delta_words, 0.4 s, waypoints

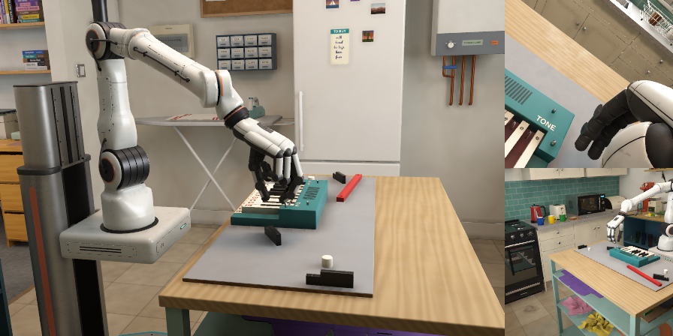R 43 327 1126, 0 100 0, 96 0 -27, 24, tips 22 44 177, 34 89 178, 9 89 178, -14 57 94, -30 56 85. Base. Camera 434, -1 22 97, 100 3 0

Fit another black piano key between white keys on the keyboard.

R left 5 down 13 near 54 ccw 27 open 1t500499500i500500500r500500500l501500500 B500500500
